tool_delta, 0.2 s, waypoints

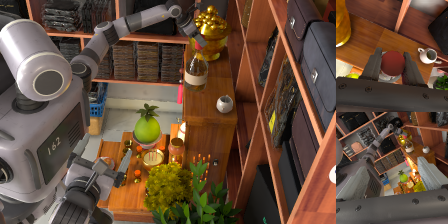R -117 648 615, 22 7 97, 94 26 -23, 94. L 181 835 1456, 63 76 14, 21 1 -98, 39. Camera 1913, 3 65 76, 100 -4 0

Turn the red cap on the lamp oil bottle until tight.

R500500500 L500500500500500500520
